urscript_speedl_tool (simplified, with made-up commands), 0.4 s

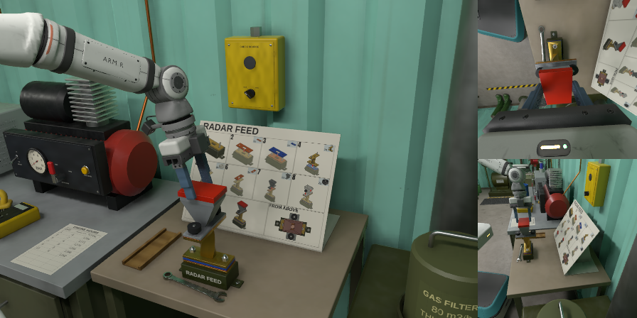R -105 378 784, 21 97 -8, 44 -2 90, 57. Camera 612, -2 38 93, 100 5 0

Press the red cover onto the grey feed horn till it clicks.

speedl(in_tool([0.003, 0.000, 0.014, 0.00, 0.00, 0.00]), a=5)
rq_move(148)
